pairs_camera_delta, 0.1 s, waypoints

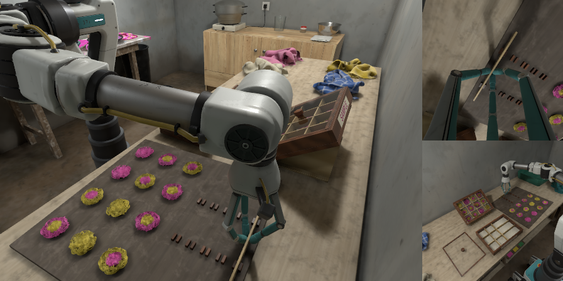R 72 191 499, 1 83 56, -89 -24 38, 4, tips 0 -11 199, 5 4 200, -7 4 200. Base. Camera 472, -1 -83 -56

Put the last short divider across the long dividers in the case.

position x=+0 y=-2 z=-1 grip=+15 thumb thumb_x=+0 thumb_y=+22 thumb_z=-8 index index_x=-21 index_y=-13 index_z=-12 middle middle_x=+25 middle_y=-14 middle_z=-12
